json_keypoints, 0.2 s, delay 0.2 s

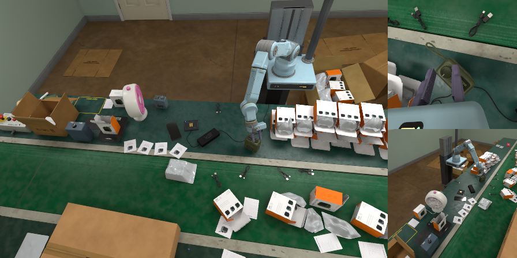R 695 -219 122, 56 23 -80, 37 -93 -1, 33. Base. Camera 1469 -351 1312, -56 -16 -81, -13 99 -10
{"arm": {"points": [627.8, -246.2, 218.0, 684.9, -194.1, 122.6, 704.4, -243.0, 122.0]}, "base": [0.0, 0.0, 0.000]}

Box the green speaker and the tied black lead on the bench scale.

{"arm": {"points": [624.3, -220.7, 215.9, 688.9, -192.6, 115.2, 690.6, -245.3, 115.4]}, "base": [0.1, -0.1, 0.000]}
